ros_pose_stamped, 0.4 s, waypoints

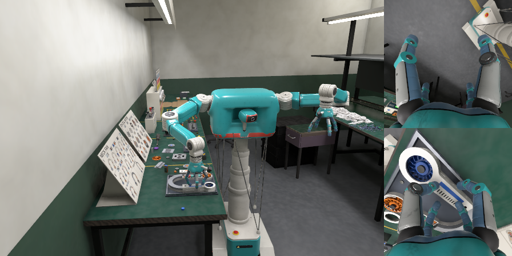R 536 -337 850, -1 0 -100, 2 -100 0, 48, tips 0 -31 123, 31 0 123, 0 31 123, -30 0 123. L 394 360 1071, 0 0 -100, 0 -100 0, 126, tips 0 73 123, 73 0 123, 0 -73 123, -73 0 123. Base. Camera 1727 -372 1516, -96 2 -30, 2 100 -2
right_pose: {position: {x: 0.5356, y: -0.3366, z: 0.8495}, orientation: {x: -1.000, y: -0.012, z: 0.004, w: 0.001}}
right_gripper: {position: 0.0479}
right_thumb: {thumb_x: 0.0000, thumb_y: -0.0306, thumb_z: 0.1234}
right_index: {index_x: 0.0307, index_y: 0.0000, index_z: 0.1232}
right_middle: {middle_x: 0.0000, middle_y: 0.0307, middle_z: 0.1231}
right_ring: {ring_x: -0.0302, ring_y: 0.0000, ring_z: 0.1233}
left_pose: {position: {x: 0.3940, y: 0.3596, z: 1.0713}, orientation: {x: -1.000, y: -0.001, z: 0.001, w: 0.000}}
left_gripper: {position: 0.1261}
left_thumb: {thumb_x: 0.0000, thumb_y: 0.0727, thumb_z: 0.1231}
left_index: {index_x: 0.0728, index_y: 0.0000, index_z: 0.1231}
left_middle: {middle_x: 0.0000, middle_y: -0.0728, middle_z: 0.1231}
left_ring: {ring_x: -0.0728, ring_y: 0.0000, ring_z: 0.1231}
base: {forward: 0.0000, left: 0.0000, turn_left: 0.000}

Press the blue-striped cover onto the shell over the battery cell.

right_pose: {position: {x: 0.5353, y: -0.3364, z: 0.8414}, orientation: {x: -1.000, y: -0.012, z: 0.004, w: 0.001}}
right_gripper: {position: 0.0485}
right_thumb: {thumb_x: 0.0000, thumb_y: -0.0314, thumb_z: 0.1231}
right_index: {index_x: 0.0315, index_y: 0.0000, index_z: 0.1234}
right_middle: {middle_x: 0.0000, middle_y: 0.0304, middle_z: 0.1229}
right_ring: {ring_x: -0.0308, ring_y: 0.0000, ring_z: 0.1235}
left_pose: {position: {x: 0.3933, y: 0.3597, z: 1.0711}, orientation: {x: -1.000, y: -0.001, z: 0.001, w: 0.000}}
